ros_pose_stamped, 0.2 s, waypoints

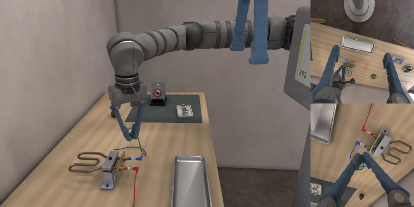R 603 -2 969, 3 -7 -100, 87 49 0, 3. L 322 110 1226, 0 0 -100, 0 100 0, 124. Camera 492 621 1322, 5 -92 -38, -100 -3 -5
right_pose: {position: {x: 0.6032, y: -0.0025, z: 0.9687}, orientation: {x: 0.505, y: 0.862, z: -0.022, w: 0.033}}
right_gripper: {position: 0.0034}
left_pose: {position: {x: 0.3218, y: 0.1104, z: 1.2257}, orientation: {x: 0.001, y: -1.000, z: 0.001, w: 0.000}}
left_gripper: {position: 0.1240}

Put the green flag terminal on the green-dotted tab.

right_pose: {position: {x: 0.6279, y: 0.0159, z: 0.9517}, orientation: {x: 0.701, y: 0.711, z: -0.038, w: 0.041}}
right_gripper: {position: 0.0000}
left_pose: {position: {x: 0.3218, y: 0.1104, z: 1.2256}, orientation: {x: 0.001, y: -1.000, z: 0.001, w: 0.000}}
